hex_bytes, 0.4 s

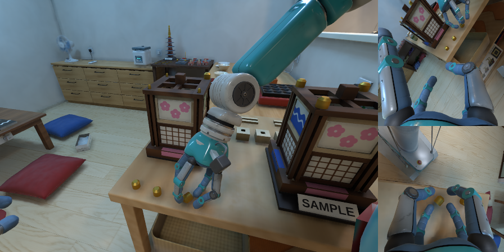R 0 285 224, -37 87 -33, -69 -2 72, 35, tips 0 -24 123, 24 0 123, 0 24 123, -29 0 124. L -241 207 133, 58 37 73, 78 0 -62, 28, tips 0 21 123, 95 0 110, 0 -21 123, -92 0 112. Base. Head -41 30. Camera 311, 0 50 87, 100 0 0

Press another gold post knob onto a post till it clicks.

87082572081A7EA7ADC988008348007CA8007FF8007CE7FF87C8007F9800800800800800800C7F800800800800800800800800800800800800800800800800800
